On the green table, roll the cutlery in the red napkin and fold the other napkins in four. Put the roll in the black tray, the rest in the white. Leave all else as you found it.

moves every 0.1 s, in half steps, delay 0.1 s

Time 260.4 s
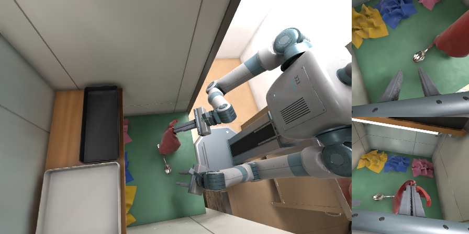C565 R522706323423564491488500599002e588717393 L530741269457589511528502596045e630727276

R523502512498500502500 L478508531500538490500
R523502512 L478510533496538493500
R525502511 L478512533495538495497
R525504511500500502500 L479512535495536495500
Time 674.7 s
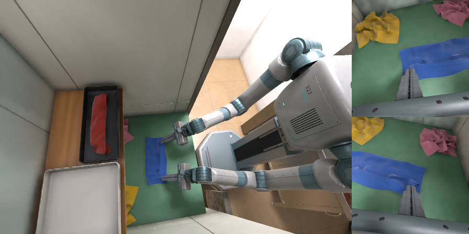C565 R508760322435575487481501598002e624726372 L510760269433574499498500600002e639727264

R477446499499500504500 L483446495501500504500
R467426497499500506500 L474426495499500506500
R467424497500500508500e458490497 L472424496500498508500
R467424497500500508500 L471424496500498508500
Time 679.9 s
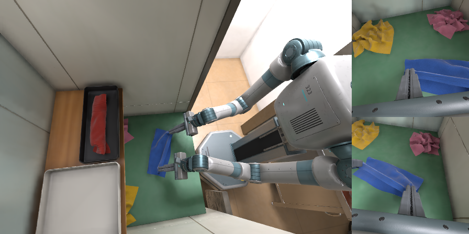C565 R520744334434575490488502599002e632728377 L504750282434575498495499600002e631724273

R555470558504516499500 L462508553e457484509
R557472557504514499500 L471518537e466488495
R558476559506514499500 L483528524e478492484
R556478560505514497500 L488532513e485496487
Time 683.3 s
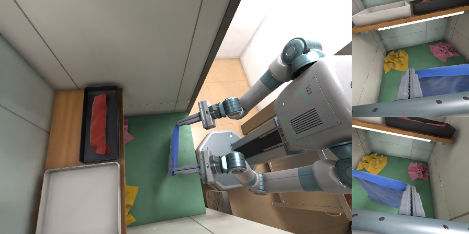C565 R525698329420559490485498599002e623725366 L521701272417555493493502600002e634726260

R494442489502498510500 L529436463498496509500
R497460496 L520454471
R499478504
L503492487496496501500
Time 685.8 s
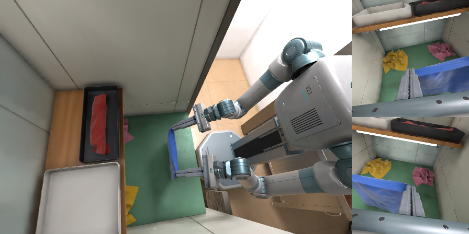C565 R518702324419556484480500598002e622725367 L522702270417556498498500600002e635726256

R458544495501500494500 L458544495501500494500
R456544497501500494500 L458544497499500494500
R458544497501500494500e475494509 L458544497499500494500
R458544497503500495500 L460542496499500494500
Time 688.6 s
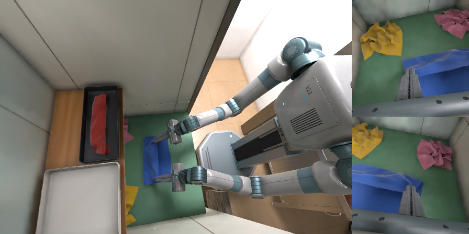C565 R498750321434574487481500598002e615724369 L502751267432574499498500600002e629724256

R526516505 L525516503500500498500
L513506501
hold
hold
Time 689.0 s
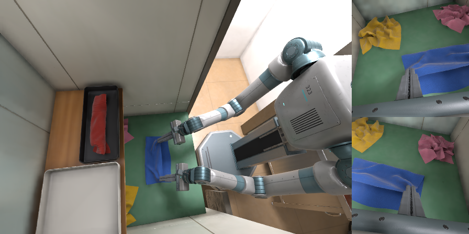C565 R502753322434574487481500598002e619725370 L507754268433574499498500600002e633725256

hold
R518506506 L515506505
R531514510 L528514508
R542520514500500500500 L537520511
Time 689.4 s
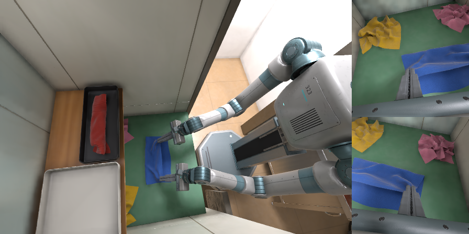C565 R503754322435575487481500598002e620725370 L508755268433575499498500600002e634725256

R539518512 L535516511
R535516511 L531516510
R526512509 L526512507
R524510505e515504511 L522510506
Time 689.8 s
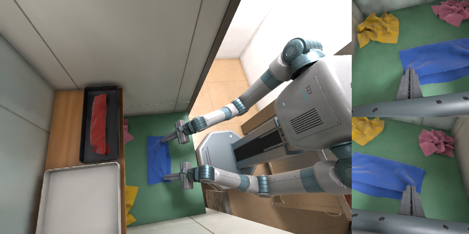C565 R510758324435574487481500598002e627727373 L514758270433574499498500600002e640727257

R519506502 L519506504
R515504501
hold
hold
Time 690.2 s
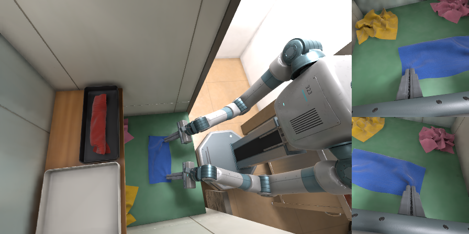C565 R513759325435575487481500598002e630728374 L517760271433574499498500600002e644728258

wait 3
R500498502
hold
hold
R504500501 L504498501
R509500502500500500511 L508498500500500500511
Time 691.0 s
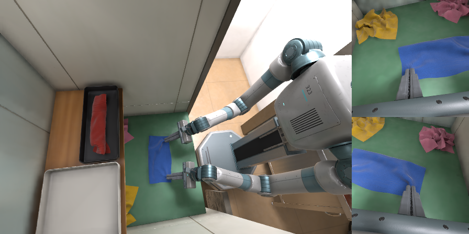C565 R513759325435575487481500598002e630728374 L517760271433574499498500600002e644728258

R509498504 L510498498
R506498507500500500524 L507498494500500500514
R502496508 L503498493
R502498508 L501496494
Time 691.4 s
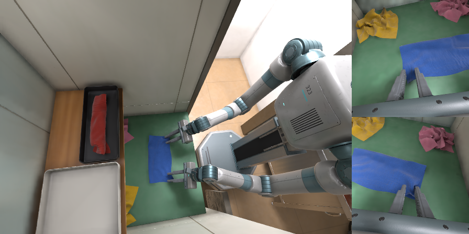C565 R514759325435575487481500598026e631728375 L518760270433575499498500600026e645728257

R501496506 L501496496
hold
hold
hold
R507480505 L506482501
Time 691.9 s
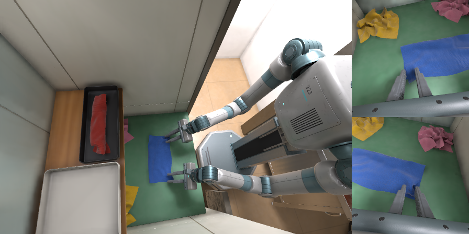C565 R514759326435575487481500598026e631728376 L518760269433575499498500600026e645728256

R516462507 L509466502
R523450512 L506456507
R526450517 L497458517500498500503
R530454526500504500500 L483466534
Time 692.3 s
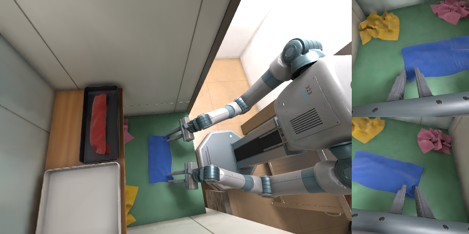C565 R516754327435575487480500598026e631728376 L519755270433575499498500600026e645728257

R534460534500508500500 L470474553500498500504
R537464541500510500500 L458482570500496500500
R541466547500512500500 L451486578500496500503
R543468550500512500500 L451492580500496500500
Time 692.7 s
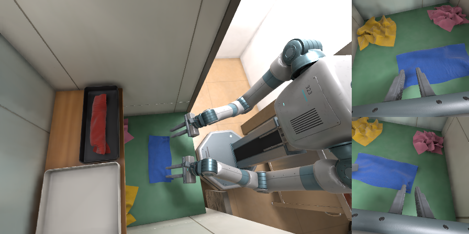C565 R522746332434575489484501599026e635729377 L514750278433575498497500600033e638727264

R543468550500512500500 L455498575e450484552
R543470548500512500500 L464508563500498500500e462486541
R542470544502510500500 L474516550
R541474540502510500500 L482524541
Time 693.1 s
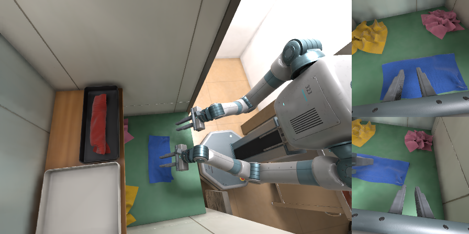C565 R530741342434575493491501600026e642729379 L506750292434575496495500600036e629724274

R538478535 L489526533
R527488523500504500500 L496520521
hold
hold
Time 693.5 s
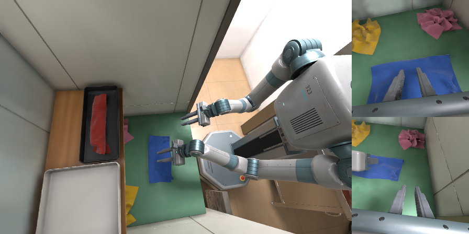C565 R536737348434575497496500600026e647729381 L503755298434575496495500600036e627723278

R502498500
hold
L502498500
hold
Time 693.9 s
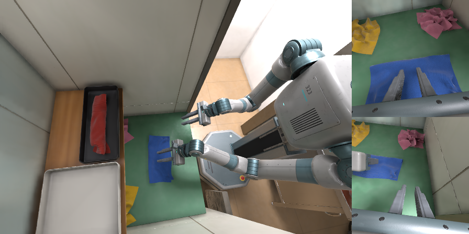C565 R536737348434575497496500600026e648729381 L503755298434575497495500600036e627723278

L502504500
L504512497
L503520495
L505524493
L503518495500502500500
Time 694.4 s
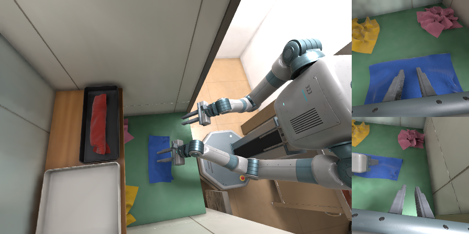C565 R536737349434575497496500600026e648729381 L503757298434575497495500600036e628723278

L504510497
hold
hold
hold
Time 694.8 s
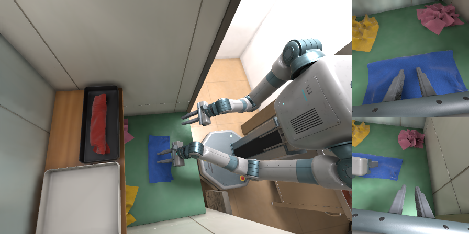C565 R536737348434575497496500600026e648729381 L503760297434575497496500600036e629724277

hold
L502504500
L500508500500500500493
L502508500
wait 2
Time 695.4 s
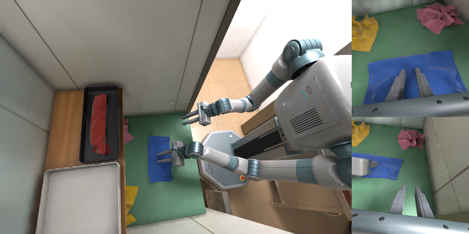C565 R537737348434575497496500600026e648729381 L503760297433575497496500600029e629723277

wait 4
L502506500
hold
hold
hold
L502504500
hold
hold
hold
L502506500
hold
hold
L502504500
hold
hold
L502506500
hold
hold
L502504500
hold
hold
L502506500
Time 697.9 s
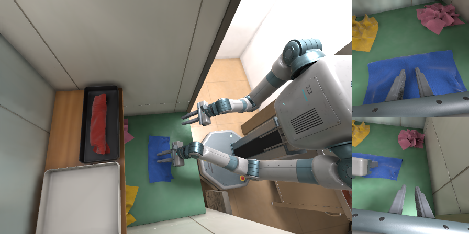C565 R537737348434575497496500600026e648729381 L503760297433575497496500600029e629724277

hold
hold
L502504500
hold
L502506500
hold
hold
L502504500
hold
hold
L502506500
hold
hold
L502504500
hold
L502506500
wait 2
L502504500
hold
L502506500
L502506500500500500491
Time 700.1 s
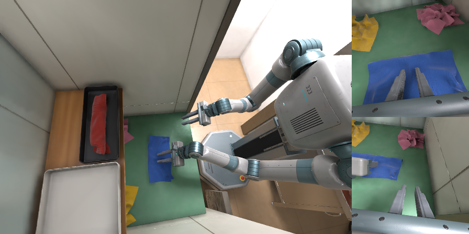C565 R536737348434575497496500600026e648729381 L503760297433575497496500600029e629724277

hold
L502504500
hold
L502506500500500498493
hold
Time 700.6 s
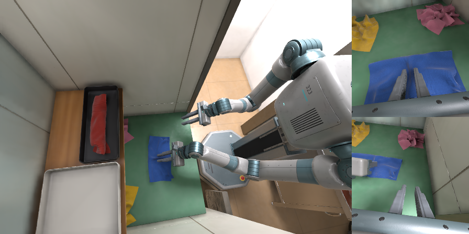C565 R537737348434575497496500600026e648729381 L503760297433574497496500600021e629724277

L504506499500500498494
hold
L504504499
hold
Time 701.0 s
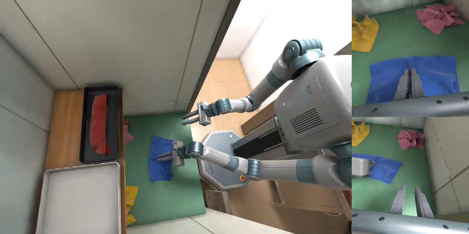C565 R537737348434575497496500600026e648729381 L503760297433574497496501600007e629724277

L502506500
L502506500500500500495
hold
hold
hold
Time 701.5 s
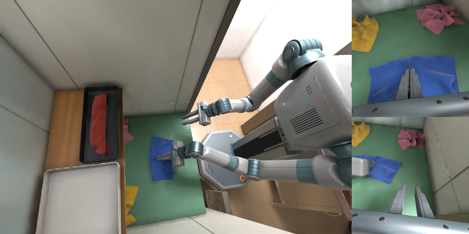C565 R537737348434575497496500600026e648729381 L503760297433574497496501600002e629724277

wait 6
L504488499
L504472499
L502454500
L502448500
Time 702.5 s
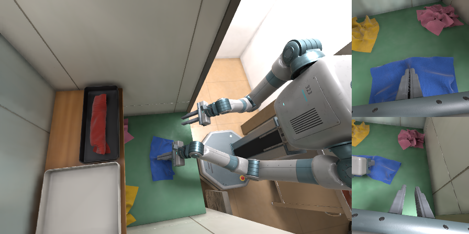C565 R536737348434575497496500600026e648729381 L503758297433575497496501600002e629724277

L502448500
L502450500
L500450500e479494486
L502454500e473494469
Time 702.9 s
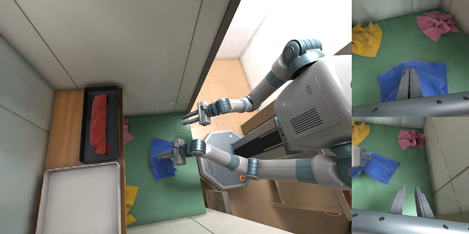C565 R536737348434575497496500600026e648729381 L503749297433574497496500600002e627723278

L502468498e477494470
L502484500e486496484
hold
hold
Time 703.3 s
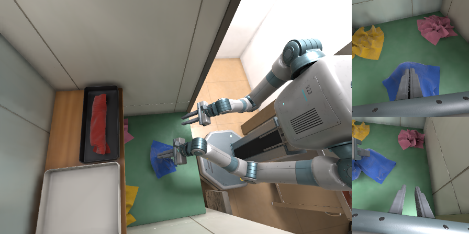C565 R536737348434575497496500600026e648729381 L503744297433575497496501600002e624722274

hold
hold
L502474498
L501452496
L501434494500500502500
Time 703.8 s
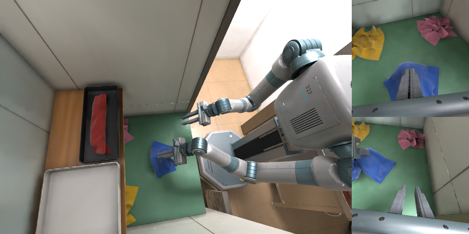C565 R536737348434575497496500600026e648729381 L503742297433574497496501600002e623722274

L503432493
L503432493500500502500
L501432494
L501432494500498502500
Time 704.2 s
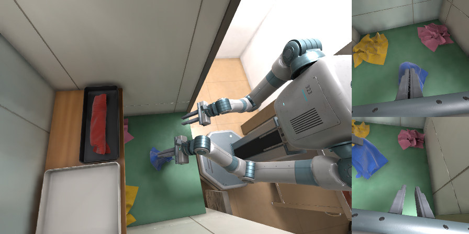C565 R536737348434575497496500600026e648729381 L503729296433574497496500600002e620720274

L501432494500498502500
L501430496
L501434496500500502500
L504456497
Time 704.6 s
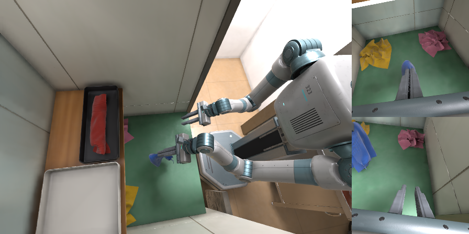C565 R536737348434575497496500600026e648729381 L503717295432573497495500600002e615718275

L502478498
hold
hold
hold
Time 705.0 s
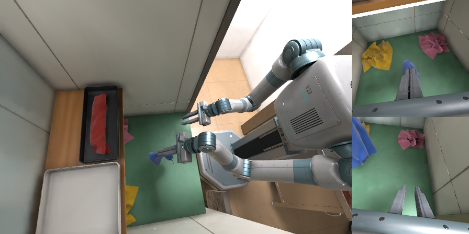C565 R536737348434575497496500600026e648729381 L503713295432573497495500600002e612717276

hold
hold
L504500499
hold
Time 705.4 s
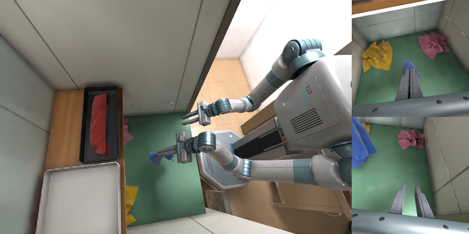C565 R536737348434575497496500600026e648729381 L503713295432573497495500600002e612717276

hold
hold
hold
hold
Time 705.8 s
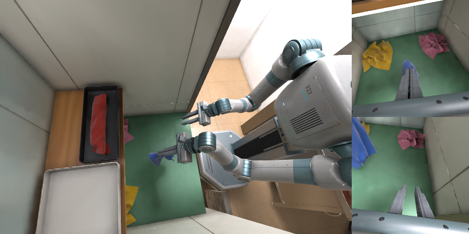C565 R536737348434575497496500600026e648729381 L503714295432573497495500600002e612717276

hold
hold
hold
hold
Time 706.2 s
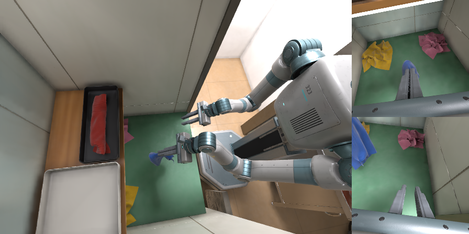C565 R536737348434575497496500600026e648729381 L503714295432573497495500600002e612717276

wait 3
L501492496500500502500
L497466484499498506500
L492434471500498510500
L488412462499496513500
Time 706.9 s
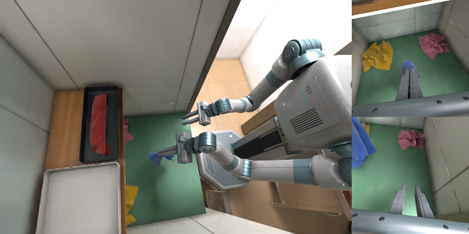C565 R536737348434575497496500600026e648729381 L503712294431572497495500600002e612717275

L485406458499496513500
L487406458499496513500e454474477
L485406458499496513500
L487406458499496513500
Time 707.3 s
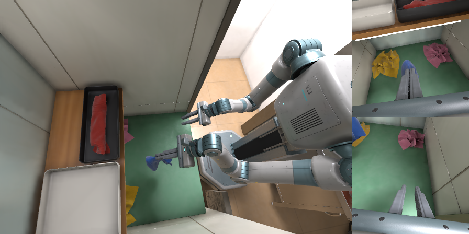C565 R536737348434575497496500600026e648729381 L500696287426567495493500600002e605713273

L487408458499496513500
L487406460499496513500
L487406458499496515500
L487404458499494515500
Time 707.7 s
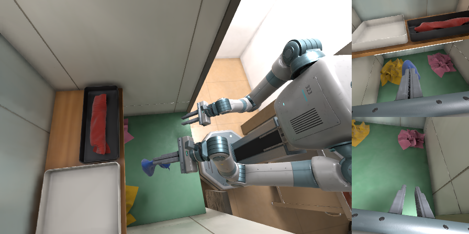C565 R536737348434575497496500600026e648729381 L497680279421561492490500600002e597708269

L487402458499494513500
L489396455498494511500
L490390455498496509500
L490386453498494509500
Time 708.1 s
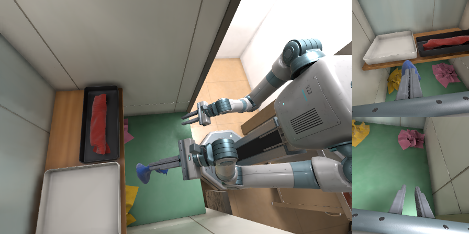C565 R536737348434575497496500600026e648729381 L494662271417554489487499599002e588700266

L490382453498494509500
L490382453498494509500
L491388457500494508500
L496422470
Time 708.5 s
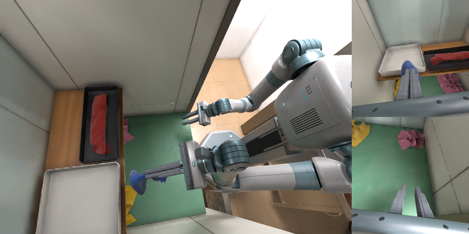C565 R536737348434575497496500600026e648729381 L492641263414550486484500599002e576687262

L499460486
hold
hold
hold
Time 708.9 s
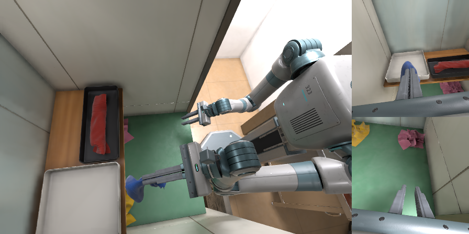C565 R536737348434575497496500600026e648729381 L491631259414548485482499598002e571680261

hold
hold
hold
hold
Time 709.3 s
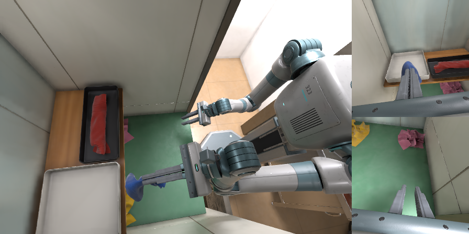C565 R536737348434575497496500600026e648729381 L491632259414548485482499598002e571680260

hold
hold
hold
hold
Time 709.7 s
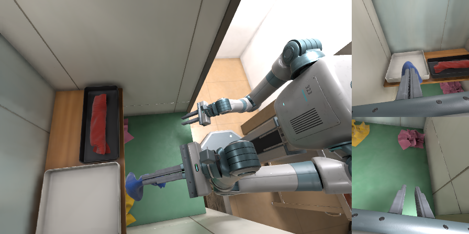C565 R536737348434575497496500600026e648729381 L491632259414548485482499598002e571680260

hold
hold
L472496481501500494500
L439492464501500487500
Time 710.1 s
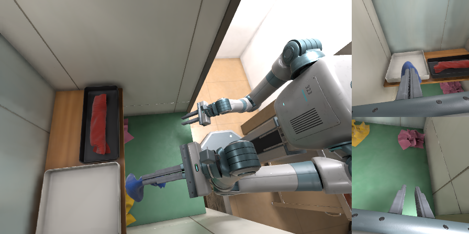C565 R536737348434575497496500600026e648729381 L491632259414548485482499598002e571680261

L416490452503500483500
L412490449503500483500
L412490449503500483500
L414490451503500485500
